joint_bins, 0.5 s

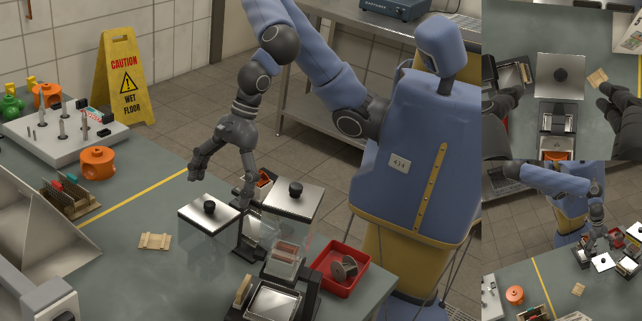R joints -22 141 40 112 -66 25 -111, 735 -330 238, 34 -5 -94, -13 -99 1, 125, tips 0 -75 177, 15 73 178, -15 73 179. Torso joints 376. Base. Camera 1635 219 975, -74 -41 -53, -53 85 8

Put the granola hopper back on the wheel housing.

114 123 138 127 123 118 128 210 128 128 128 128 128 128 128 128 128 128 128 128 128
